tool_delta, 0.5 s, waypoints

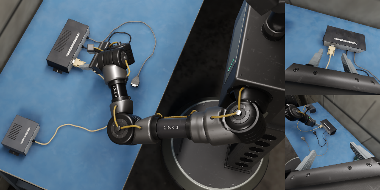R 99 1372 1058, -69 68 -24, -57 -31 76, 110. L -150 1617 790, -65 71 26, 38 0 93, 60. Base. Camera 1714, 3 93 37, 100 -4 0

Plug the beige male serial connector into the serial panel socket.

R500500500 L508500463501500500500 B500500500
